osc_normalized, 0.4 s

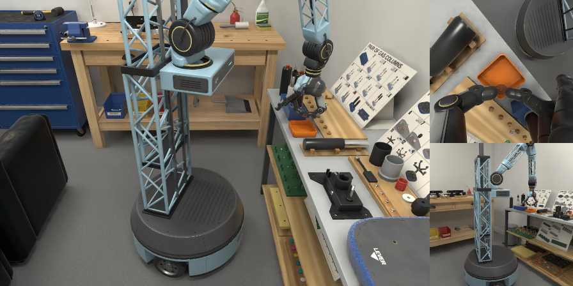R 522 77 844, 0 0 -100, -90 44 0, 15, tips 0 -20 158, 30 114 166, 0 18 160, -30 113 166. Base. Camera 493 -1124 1450, -24 80 -55, 96 29 1

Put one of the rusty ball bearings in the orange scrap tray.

[0.001, -0.016, -0.196, -0.002, 0.001, -0.009, 1.00, 0.000, 0.000, 0.000, 0.000, 0.000, 0.000, 0.000, 0.000, 0.000, 0.000, 0.000, 0.000, 0.000, 0.000, 0.000]
